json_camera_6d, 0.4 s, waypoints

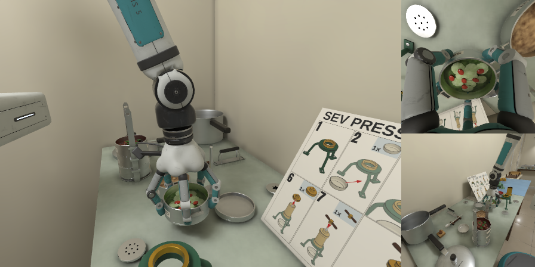R -32 152 479, 8 94 35, 91 -21 36, 97, tips 0 -58 147, 54 -18 147, 33 45 146, -33 44 147, -53 -18 146. Base. Camera 373, -2 -95 -33
{"arm": {"position": [-0.032, 0.152, 0.479], "rotation": [-0.405, -0.286, 0.869, 0.911, -0.209, 0.355], "gripper": 0.097, "thumb": [0.000, -0.058, 0.147], "index": [0.054, -0.018, 0.147], "middle": [0.033, 0.045, 0.146], "ring": [-0.033, 0.044, 0.147], "little": [-0.053, -0.018, 0.146]}, "base": [0.000, 0.000, 0.000]}

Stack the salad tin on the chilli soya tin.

{"arm": {"position": [-0.070, -0.002, 0.523], "rotation": [-0.397, -0.292, 0.870, 0.914, -0.210, 0.347], "gripper": 0.082, "thumb": [0.000, -0.043, 0.145], "index": [0.027, -0.008, 0.141], "middle": [0.017, 0.023, 0.140], "ring": [-0.016, 0.022, 0.141], "little": [-0.026, -0.008, 0.141]}, "base": [0.000, 0.000, 0.000]}
